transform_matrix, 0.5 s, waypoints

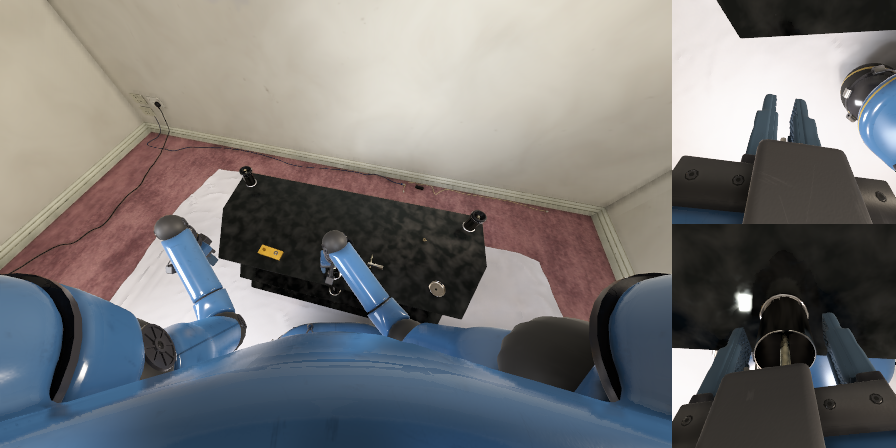R 404 5 489, 0 0 -100, 1 -100 0, 72. L 410 450 563, 0 0 -100, -47 -88 0, 16. Base. Head 0 58. Camera 99 0 1318, 52 0 -85, 0 -100 0
right matrix: 1.000 0.009 0.000 0.404 0.009 -1.000 0.002 0.005 0.000 -0.002 -1.000 0.489; gripper: 0.072
left matrix: 0.885 -0.467 -0.002 0.410 -0.467 -0.885 -0.004 0.450 0.000 0.004 -1.000 0.563; gripper: 0.016
base: 0.000 0.000 0.000
head: -0.001 1.021

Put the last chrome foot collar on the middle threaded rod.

right matrix: 1.000 0.017 0.005 0.395 0.017 -1.000 0.000 -0.049 0.005 0.000 -1.000 0.554
left matrix: 0.882 -0.472 0.000 0.411 -0.472 -0.882 -0.002 0.450 0.001 0.002 -1.000 0.563
base: 0.000 0.001 0.000
head: 0.001 1.021
